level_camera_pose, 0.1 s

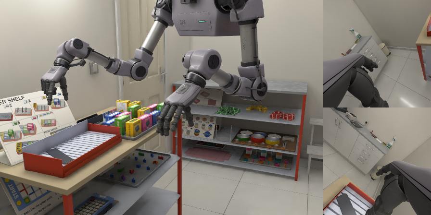R -428 268 1206, -2 100 -6, -34 -7 -94, 70, tips 15 -12 123, 26 105 124, 5 43 75, -11 40 66, -27 38 59. L 42 289 899, 0 100 0, 82 0 57, 96, tips 15 12 123, 26 -105 124, 5 -106 125, -16 -106 122, -40 -102 103. Base. Camera 558, 0 25 97, 100 1 0
R393567551498600494466493406070t500500500i500500500m500500500r500500500l500500500 L511572475500600500582500557096t500500500i500500500m500500500r500500500l500500500 B500500500

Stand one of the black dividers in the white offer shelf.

R393567551498600494466493406065t500506501i500493501
